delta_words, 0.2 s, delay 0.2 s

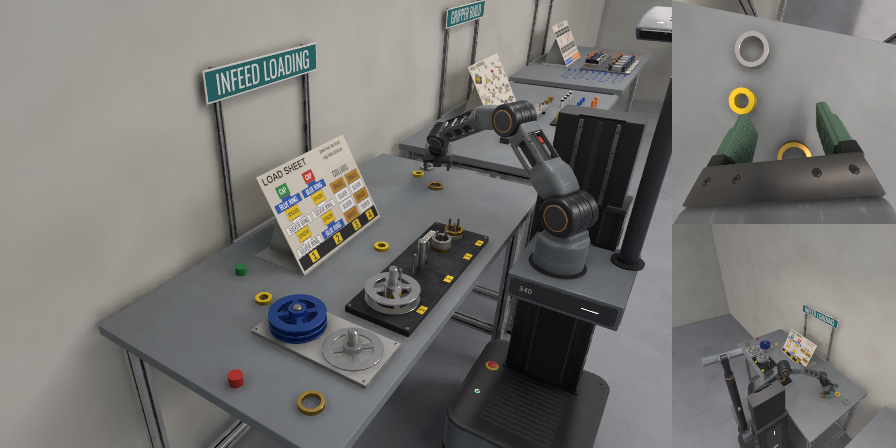R 374 757 1849, 12 82 56, 98 -1 -19, 73. Base. Camera 824, -1 48 88, 100 1 0

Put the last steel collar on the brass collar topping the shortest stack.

R left 12 down 8 away 102 tipaway 9 ccw 5 tipright 1 B500500500
